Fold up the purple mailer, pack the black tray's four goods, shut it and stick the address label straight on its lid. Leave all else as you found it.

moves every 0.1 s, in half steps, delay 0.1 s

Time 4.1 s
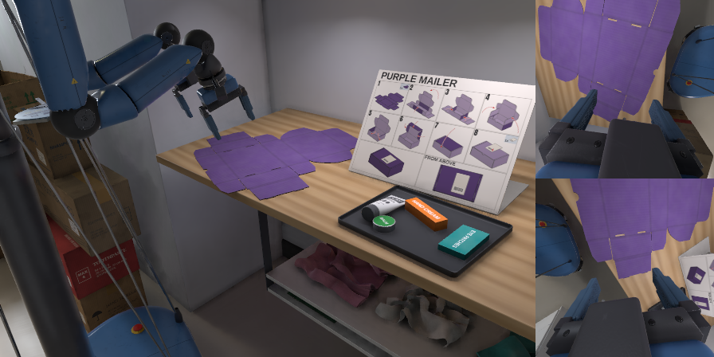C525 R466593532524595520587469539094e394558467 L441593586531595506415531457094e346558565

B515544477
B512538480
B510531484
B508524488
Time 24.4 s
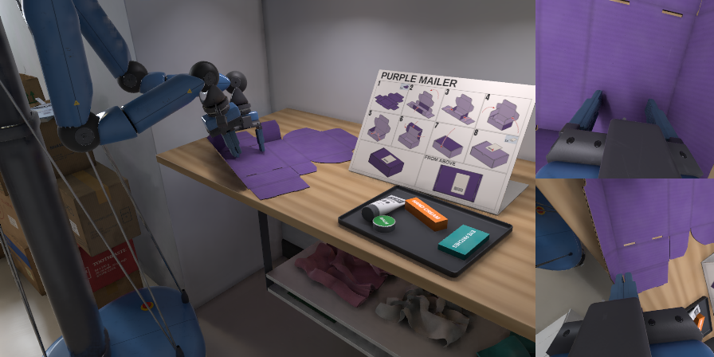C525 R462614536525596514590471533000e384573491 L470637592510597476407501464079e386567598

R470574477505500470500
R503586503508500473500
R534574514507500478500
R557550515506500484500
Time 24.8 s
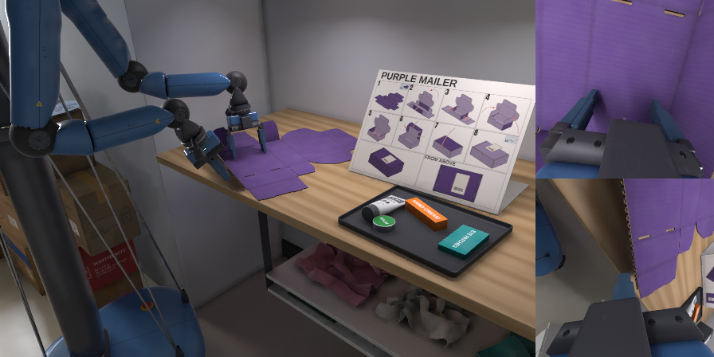C525 R459633533547586518580449531000e366569478 L469637592509597476407500464094e386567598

R569518522
R572490532
R559476549499500502500
R539472567498500507500
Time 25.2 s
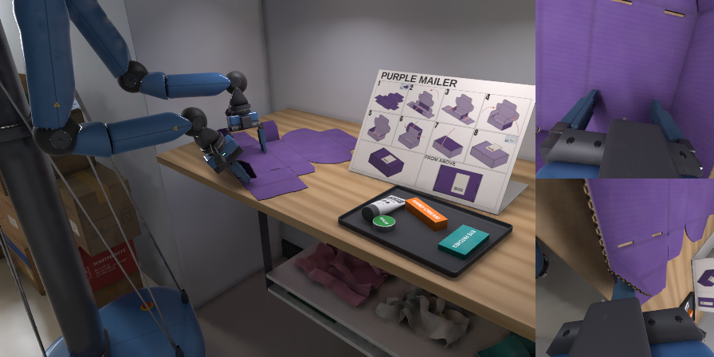C525 R471633538550584520579446531000e373572484 L469637592509597476407500464094e386567598

R513478577502500516500
R491490580508500523500
R470504571507500521500
R455514558502498516500
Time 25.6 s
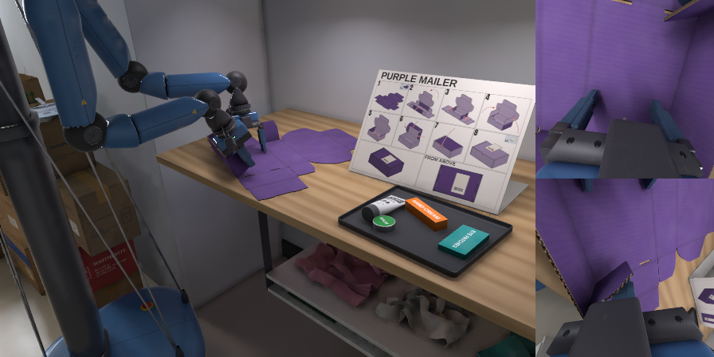C525 R472630555539589522585455529000e386574492 L469637592509597476407500464094e386567598

R449520537498498509500
R456522521499500504500
R473516509499500504500
R496504501
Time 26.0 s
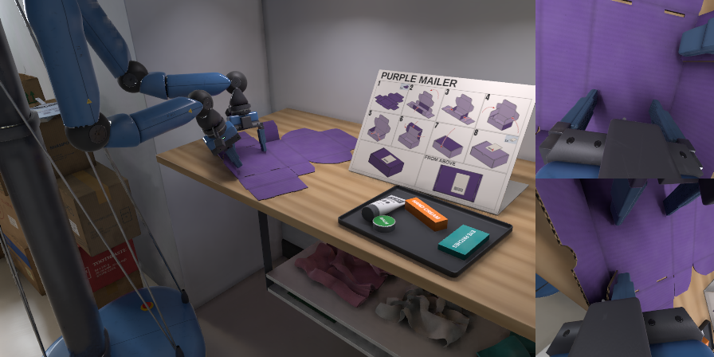C525 R462634562534592521587461530000e388574492 L469637592509597476407500464094e386567598

R534488486
R566474467498500500500
R568478442491500498500
R558490424485500496500
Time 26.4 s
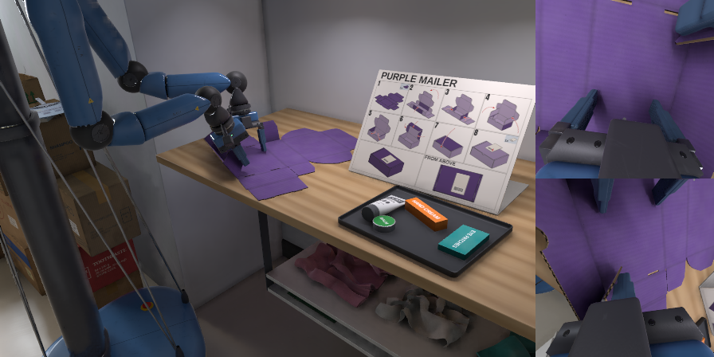C525 R471630557534592520587462531000e389574494 L469637592509597476407500464094e386567598

R560502432484500504500
R570508450489500513500
R584514471491500521500
R592516488490500525500
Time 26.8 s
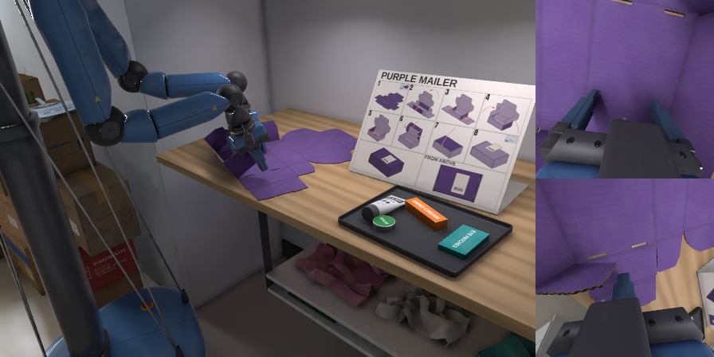C525 R487631543526596511590472535000e401573500 L469637592509597476407500464094e386567598

R594514496490500525500
R592512496489500523500
R579510495491500521500
R565508497492500518500
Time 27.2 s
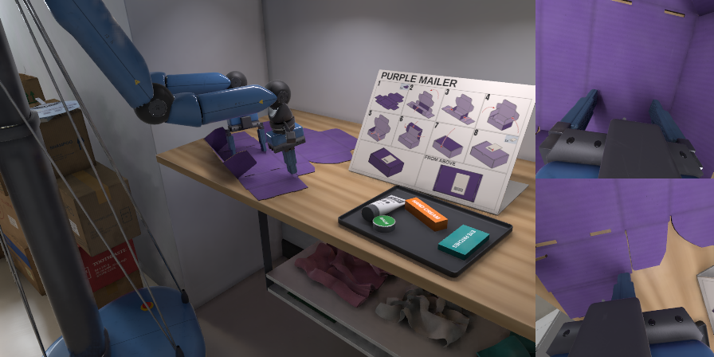C525 R507634542508600503593492536000e429563510 L469637592509597476407500464094e386567598

R557508498494500516500
R538506497496500509500
hold
hold
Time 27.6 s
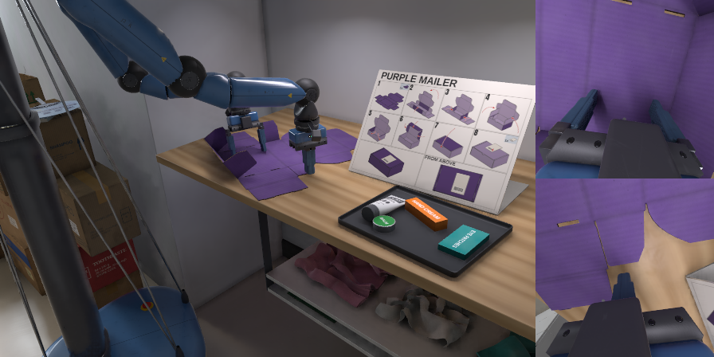C525 R515635541500600501593500536000e443553514 L469637592509597476407500464094e386567598

R500500502
hold
hold
R502504501
R505504503
